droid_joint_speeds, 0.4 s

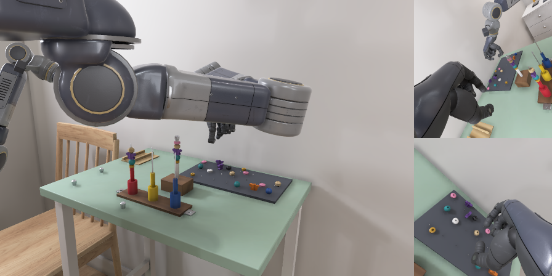R joints 39 83 -85 89 57 -67 46, 593 -138 135, 2 1 -100, 99 15 2, 17, tips 17 25 106, 17 69 107, 7 44 74, -10 40 66, -21 39 60. L joints 57 40 -28 121 86 -98 -23, 400 184 242, 25 -36 -90, -51 74 -44, 14, tips 15 -27 125, 15 -68 126, 6 -44 74, -10 -40 66, -22 -39 60. Torso joints 530. Base. Camera -215 -558 391, 84 47 -26, 49 -87 2

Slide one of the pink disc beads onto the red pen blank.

[-0.19, -0.28, -0.12, -0.82, -0.21, 0.41, -0.11, 0.83, 0.000, 0.000, 0.000, 0.000, 0.000, 0.000, 0.000, 0.000, 0.000, 0.000, 0.000, 0.000, 0.000, 0.000, 0.000, 0.00, 0.02, 0.01, 0.00, 0.01, 0.00, 0.01, 0.86, 0.000, 0.000, 0.000, 0.000, 0.000, 0.000, 0.000, 0.000, 0.000, 0.000, 0.000, 0.000, 0.000, 0.000, 0.000, -0.004, 0.000, 0.000, 0.000]
